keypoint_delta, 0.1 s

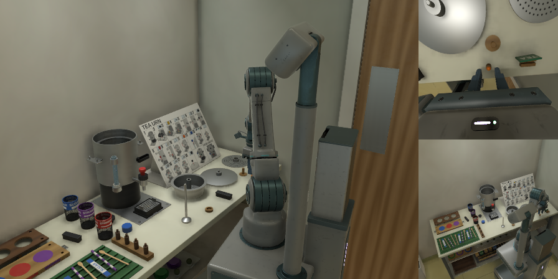R 187 796 1593, 0 100 0, 59 0 81, 29. Base. Camera 842, 0 38 93, 100 1 0

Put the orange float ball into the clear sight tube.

R501515501 B500500500
